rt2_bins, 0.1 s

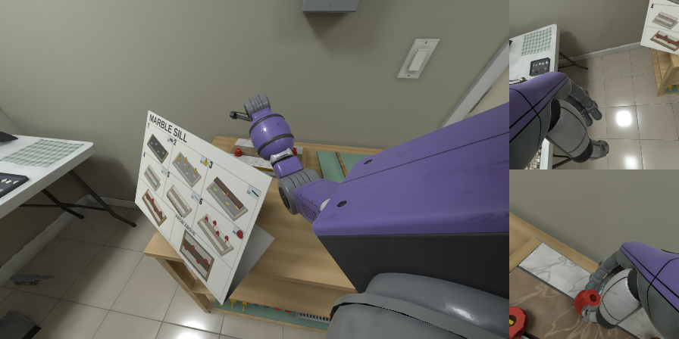R 562 -549 54, 1 1 -100, 46 -89 -1, 17, tips 15 31 124, 23 64 125, 6 62 125, -10 41 58. L 557 293 435, -37 20 -91, -79 44 42, 30, tips 15 -24 125, 23 -69 125, 6 -69 125, -10 -40 66. Base. Head -49 41. Camera 154 -62 459, 50 -56 -66, -75 -66 0

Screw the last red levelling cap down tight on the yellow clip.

0 128 128 128 127 128 104 250 128 128 128 128 128 128 128 128 128 128 128 128 128 128 128 128 128 128 176 128 128 128 128 128 128 128 128 128 128 128 128 128 128 128 128 128
